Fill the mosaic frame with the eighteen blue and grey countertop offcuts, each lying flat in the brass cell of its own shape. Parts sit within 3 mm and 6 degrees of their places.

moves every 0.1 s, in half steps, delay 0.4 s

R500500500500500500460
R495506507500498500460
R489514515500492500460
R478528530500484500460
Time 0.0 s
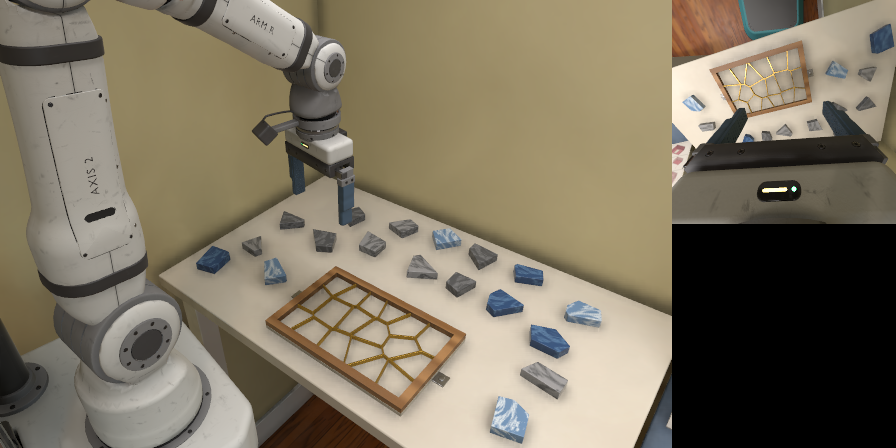C535 R493618429500600500436500577110e441514368

R465544546500476500460
R454558561500470500500
R448566569500466500500
R446570573502464501500
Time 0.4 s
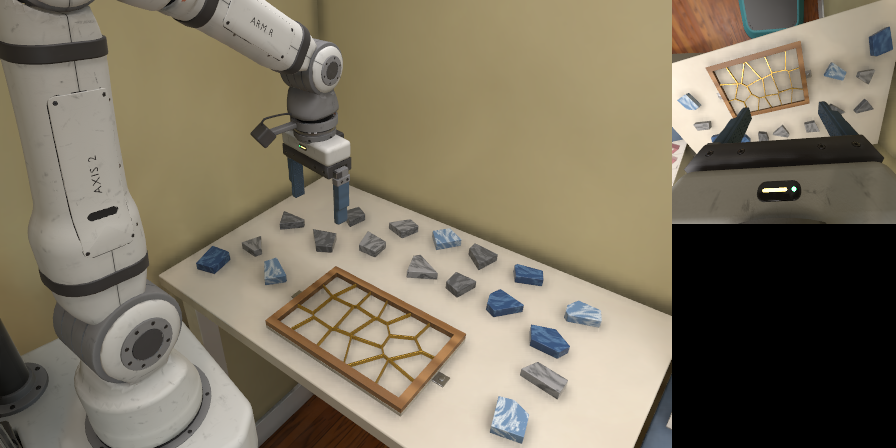C535 R491621432500600500433500574093e442514369

R445572574502462501500
R444572574502462501500
R444572574502464501500
R444570574502464501500
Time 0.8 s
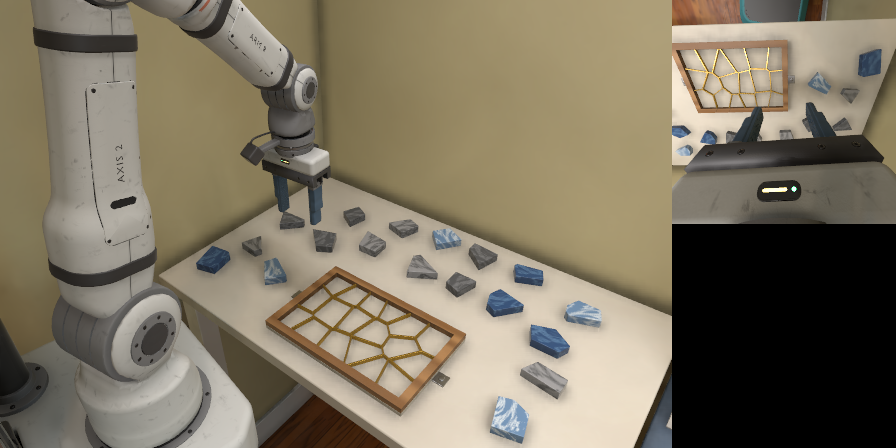C535 R481634445500600499417501556058e447516380

R445570574502462501500
R445572574502462501500
R444572572502462501500
R448566569500464500500
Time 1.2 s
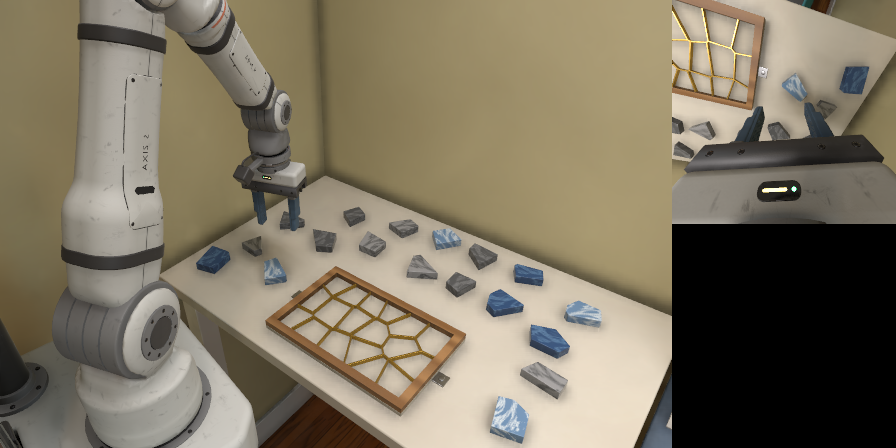C535 R469649461500600500405500531058e449522399

R452560564502468501500
R463548549502476501500
R475532533503484499500
R487516519503492499500
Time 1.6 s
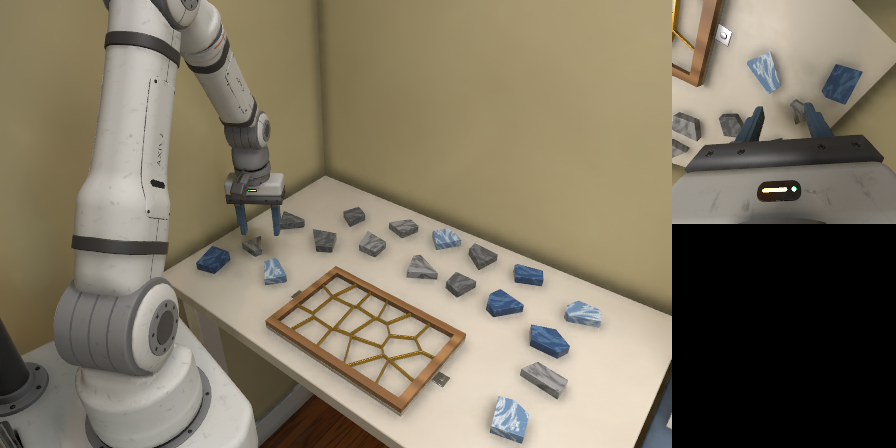C535 R457665476500600500400500503058e448532418

R495504507500496500500
hold
hold
R500502500
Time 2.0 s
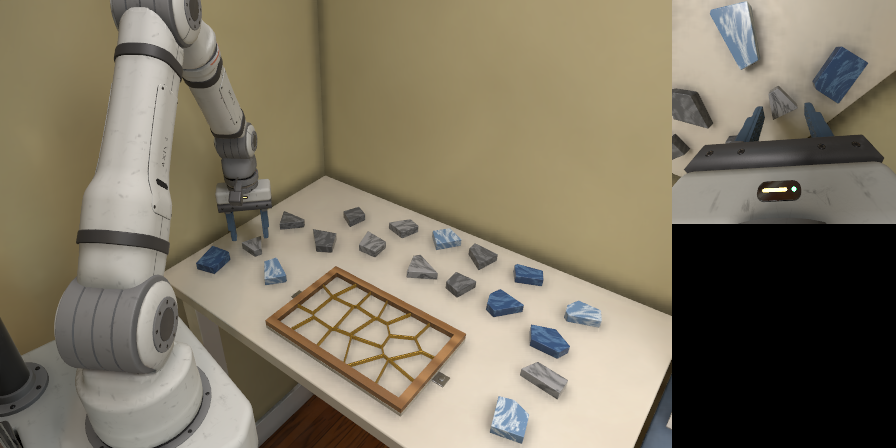C535 R450674486500600500401501487058e444541430

R503508499
R503514497
R503516497
R501516498
R500512500
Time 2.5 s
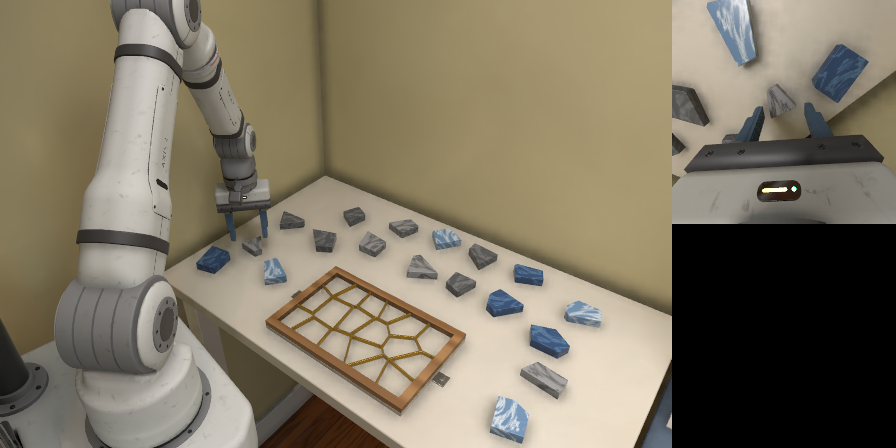C535 R450674486500600500401500486058e444542431

R500508500
R500504500
R500502500502500501460
R500502500502500501460
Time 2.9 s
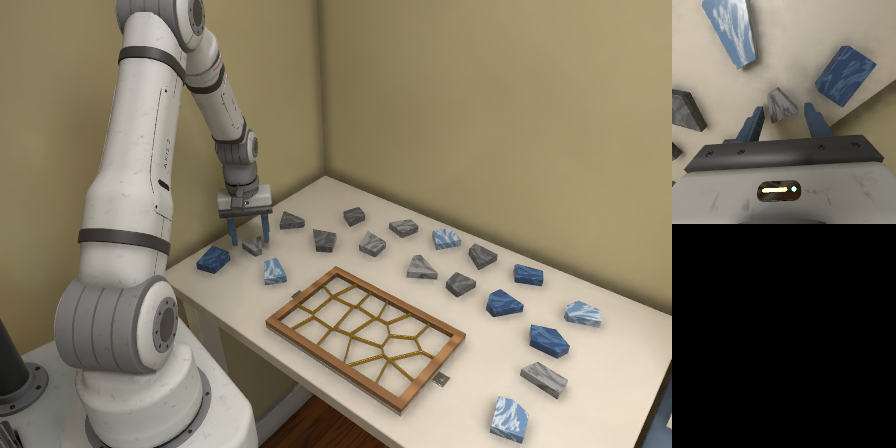C535 R450678486500600500401500486058e445543433

R500500500500500500460
R500500500500500500460
R500500500500500500460
R500500500500502500490
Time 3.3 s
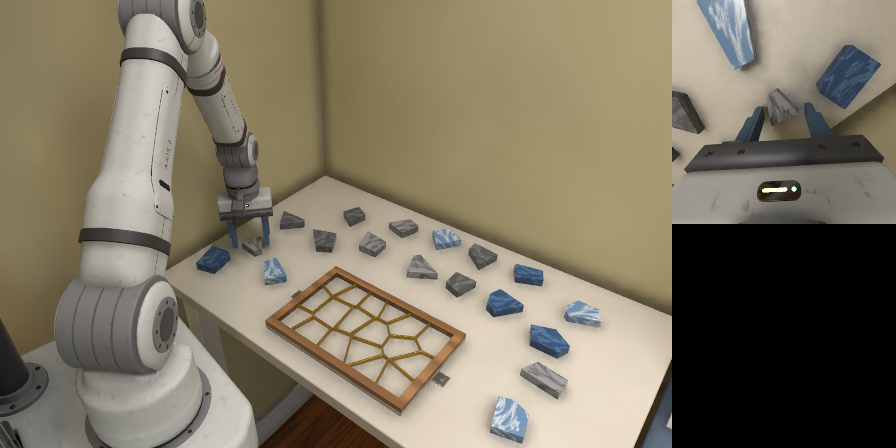C535 R450679486500600501401500486058e445544434

R500498500500502500490
R500488500500500500490
R501478498
R511468490500506500500
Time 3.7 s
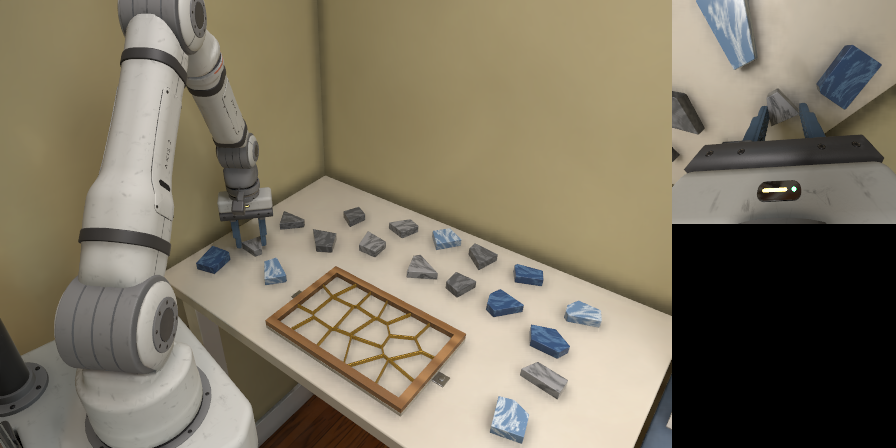C535 R450679486500600501401500486043e445544434

R526462481500512500500
R548466466499522502500
R567474451500532500500
R581486440498540499500
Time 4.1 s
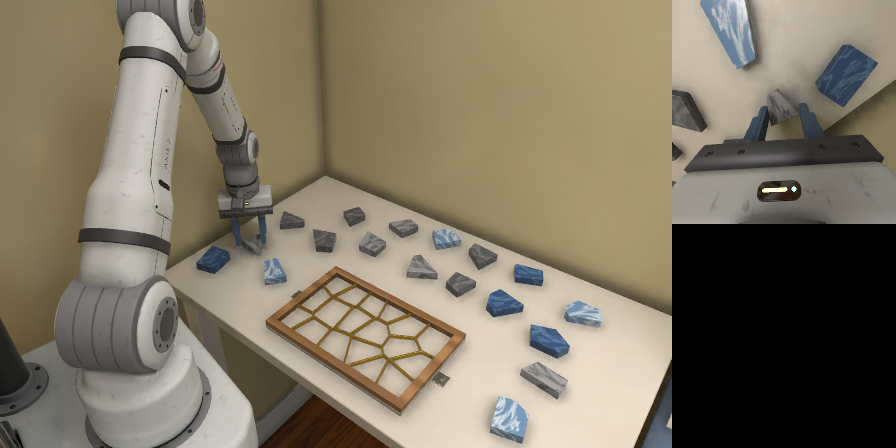C535 R450677486500600501401500486043e445543432

R591494433498544499500
R593498432500544500500
R594498430500546500500
R594498430498546499500
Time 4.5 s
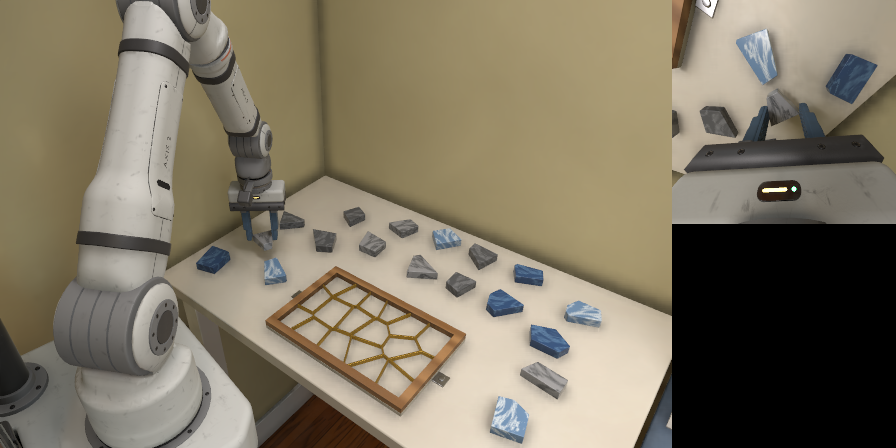C535 R460670479500600501400500503043e450537425

R594500430499544497500
R594500430499544497500
R594500430500546500500
R593500432500546500500
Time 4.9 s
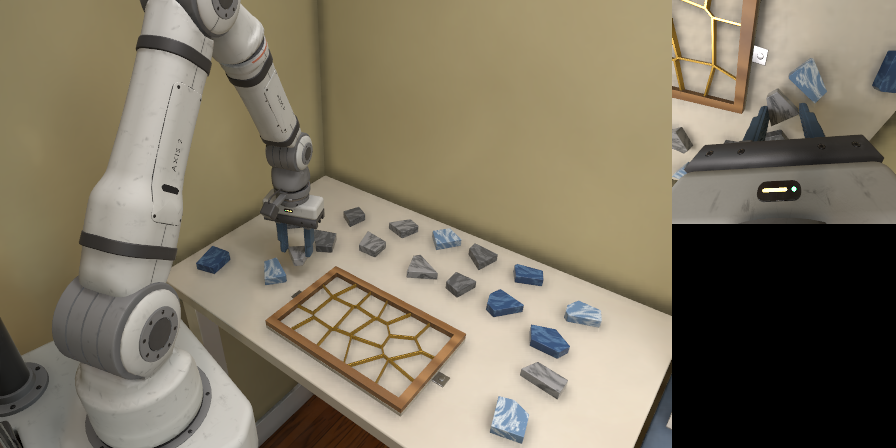C535 R483669462499600501408499540043e463533415

R593502432498544499500
R585506437498542499500
R574508445499536497500
R556508461499526497500
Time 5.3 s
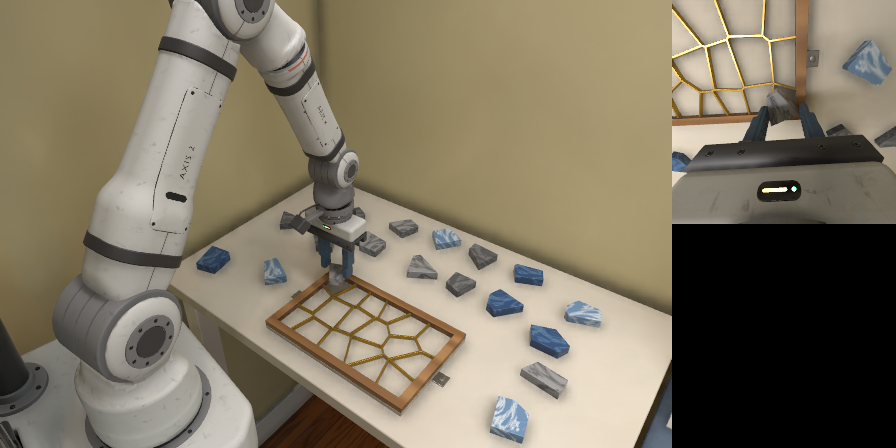C535 R501669449500600501424499565043e472533409

R535508474500516500500
R516504488500508500500
hold
hold
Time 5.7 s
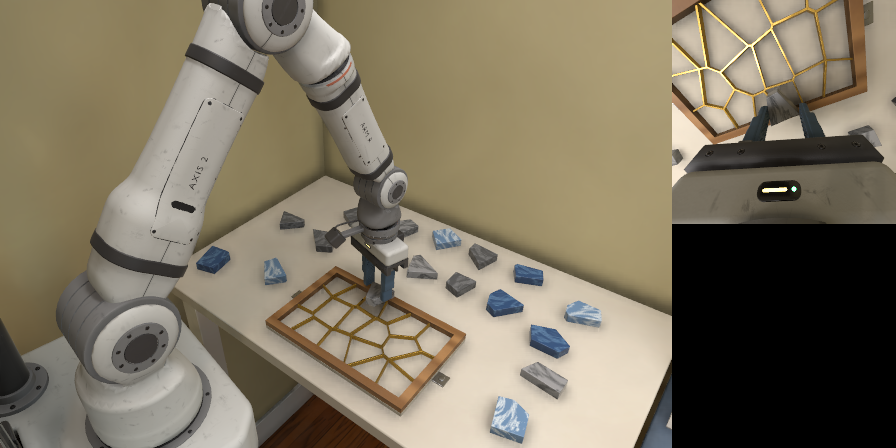C535 R519671435500600501448499585043e482534402

hold
R499504502
R499510502
R499516502500498500500
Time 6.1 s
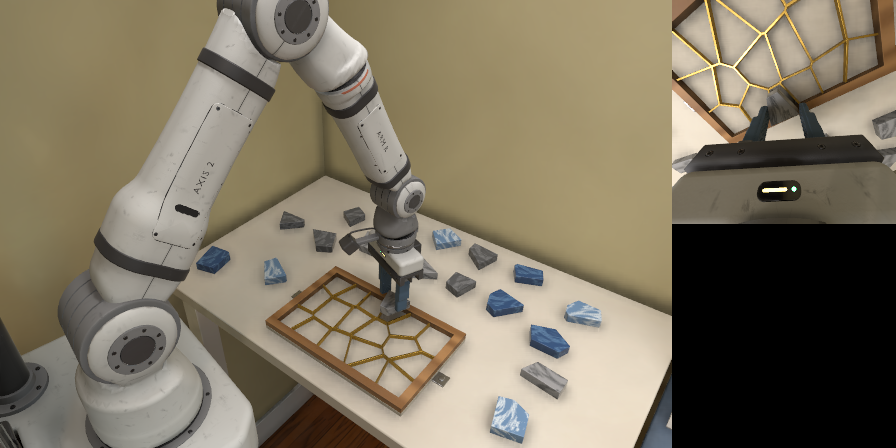C535 R524672432500600501455500589043e485535400

R500516500
R500516500
R500514500
R500510500
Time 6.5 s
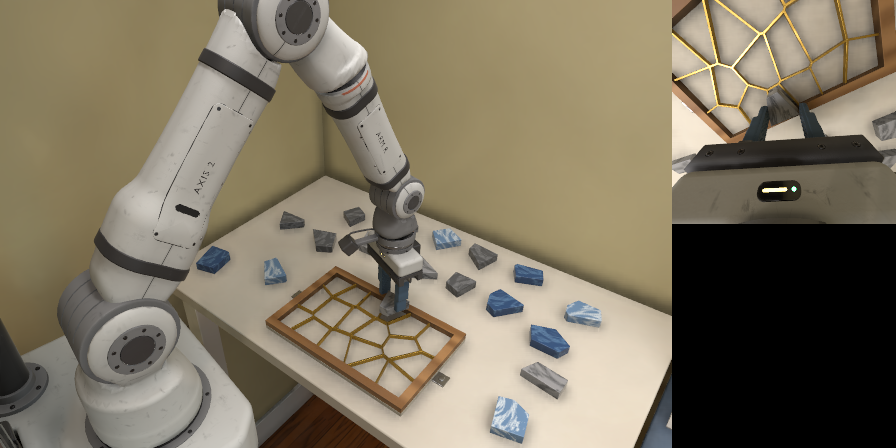C535 R524673432500600500455500589043e486536401

R500506500500500500510
R500502500500500500506
hold
hold
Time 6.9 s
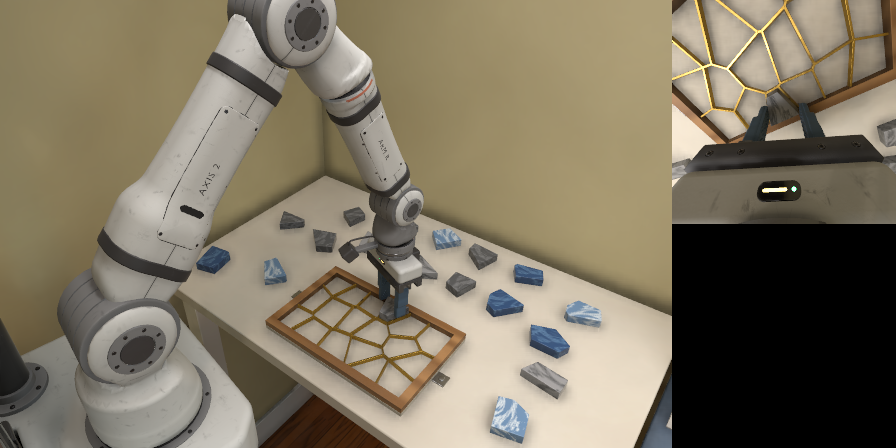C535 R524676432500600500454500589043e488538402

R500498500
R500488500
R499478502
R498478514500494500500
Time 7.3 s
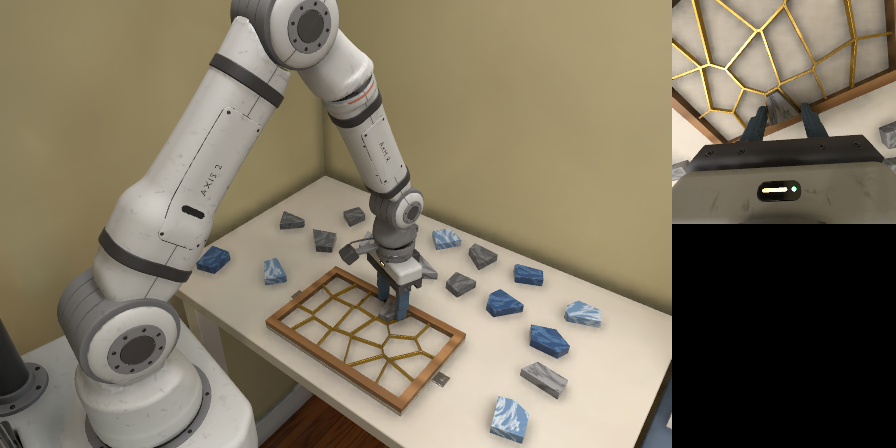C535 R524677432500600500454500589049e488539403

R496482533500488500517
R495484561500478500500
R492486584500470500500
R488494602500462500500
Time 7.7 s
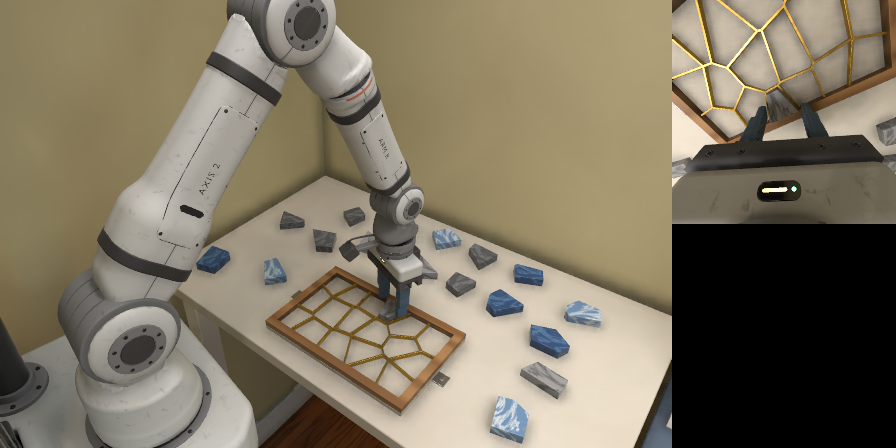C535 R524675433500600501454500589049e487537402

R487500614500458500500
R489502620500456500500
R488502617500458500500
R489506609500462500500
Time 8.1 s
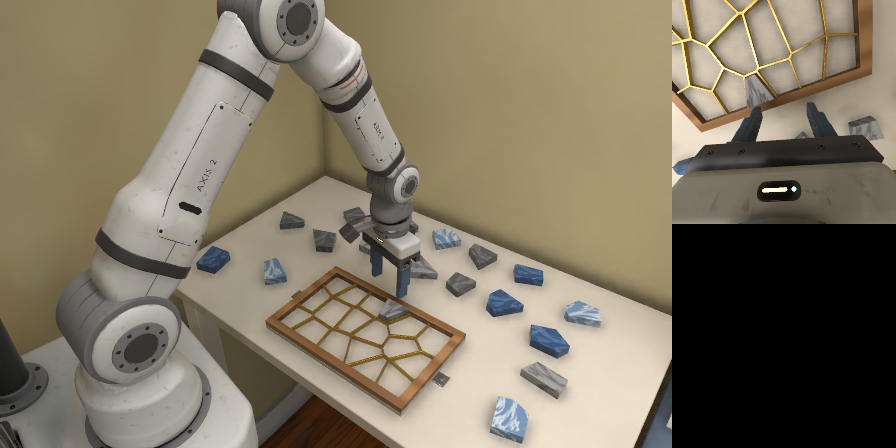C535 R523671445500600500441500581066e484538407

R491510594502466501500
R494510567502474501500
R495508541503484499500
R496504520503492499500
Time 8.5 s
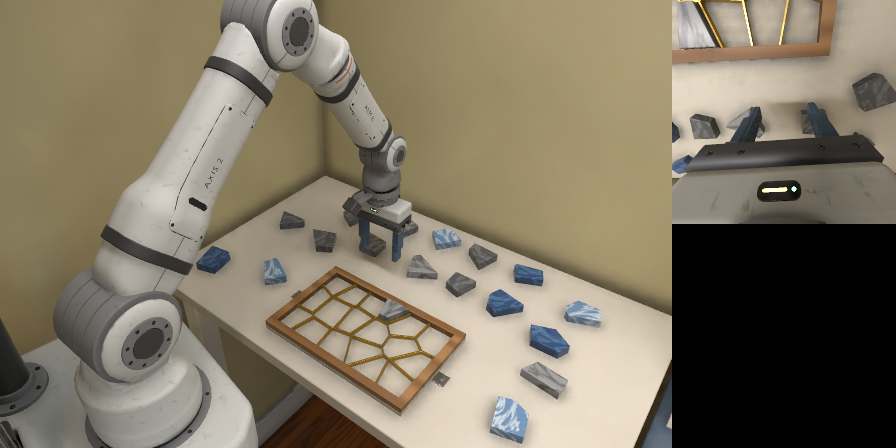C535 R520671470500600500418500558066e481546420

hold
R500500500500500500500
hold
hold
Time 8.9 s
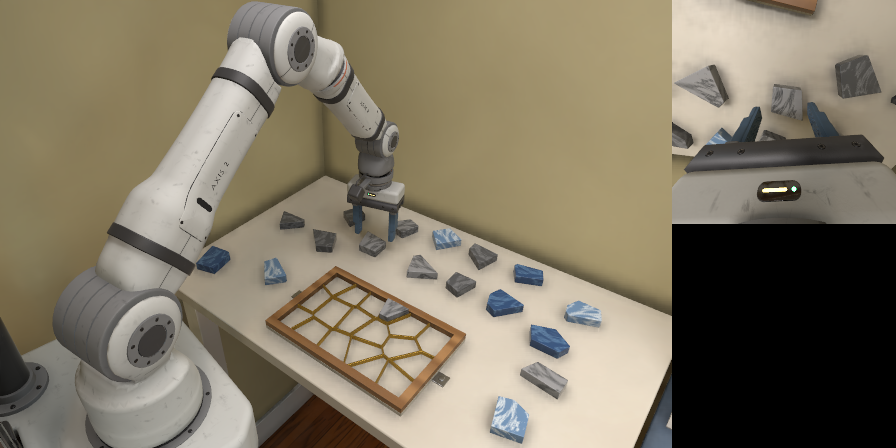C535 R518674486500600500408500540066e481553428

R501508498
R501516498
R501518498
R500516500
R500514500500502500500
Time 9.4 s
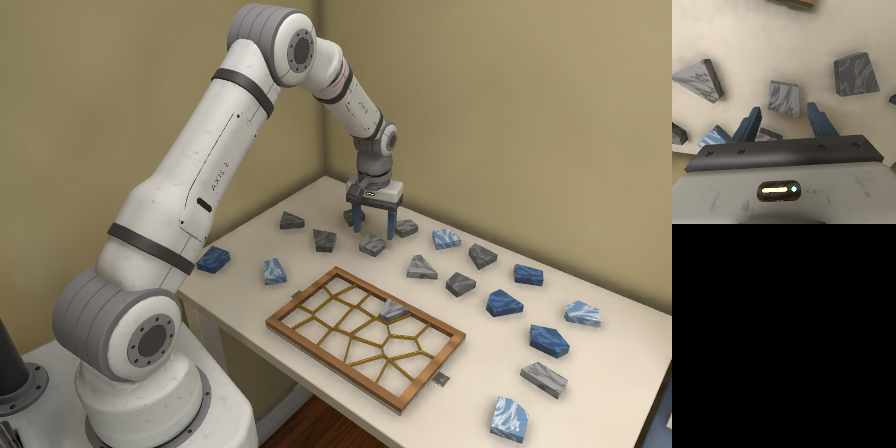C535 R518674487500600500408500539066e481554429

R500510500
hold
R501502498500500500460
R500500500500500500460
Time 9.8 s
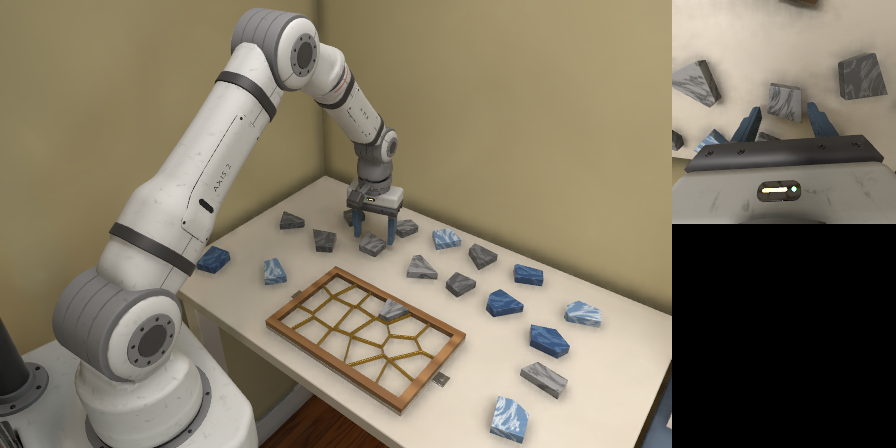C535 R518677487500600500408500539066e482556430

R500500500500500500460
hold
R500500500500500500460
R500500500500500500490
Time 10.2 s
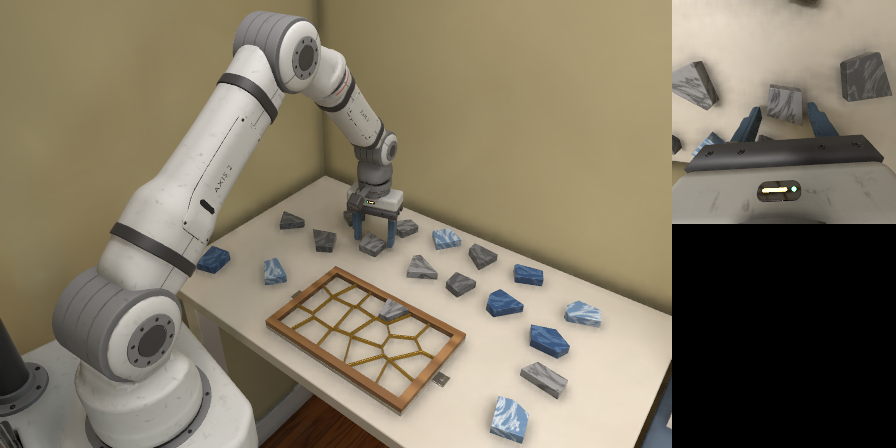C535 R518679487500600500408500540066e482556430

R500498500500500500490
R500488500500500500490
R499476497
R500468485
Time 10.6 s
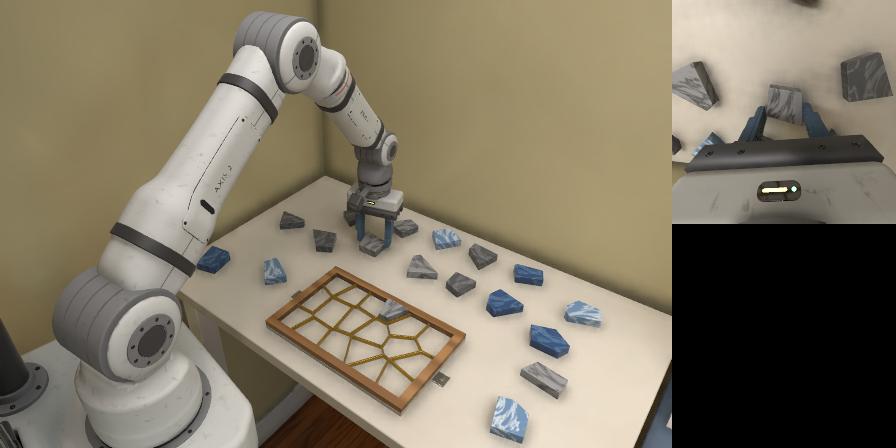C535 R518679487500600500408500540052e482557430

R502464466
R503466438
R503472414
R505484395500502500500
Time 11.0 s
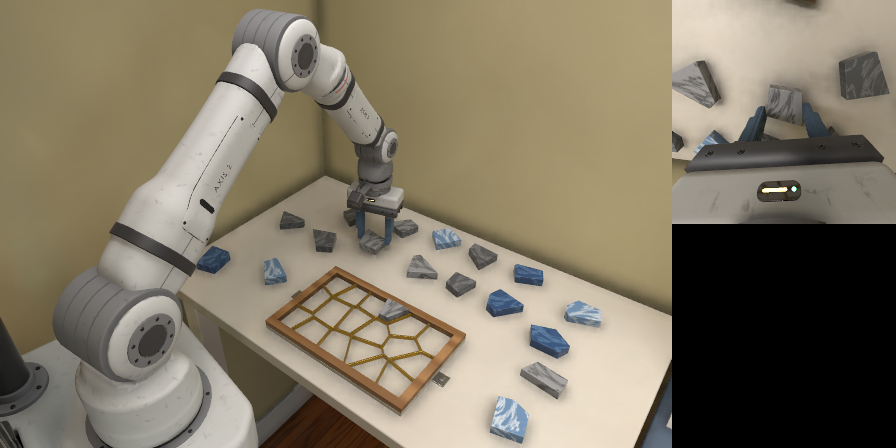C535 R518677487500600500408500540052e481555429

R505494384
R506498382497502501500
R507498381
R505498380500502500500
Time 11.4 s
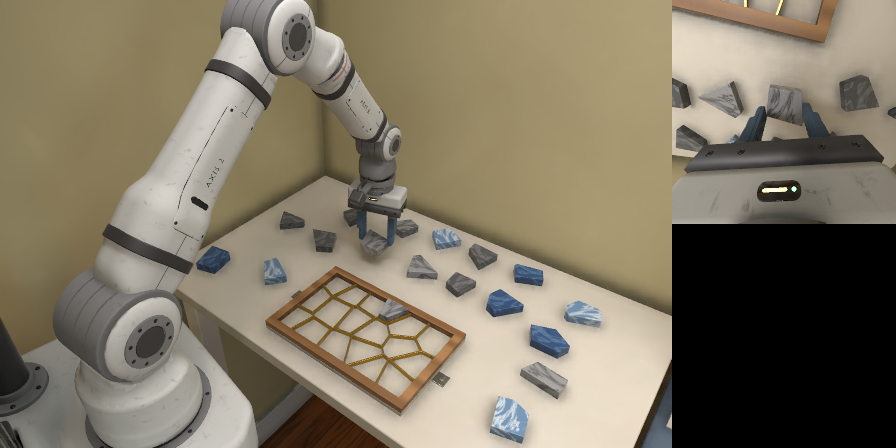C535 R519670474500600501408500540052e480546421

R505498380500502500500
R505498380
R507498381498502499500
R507500381
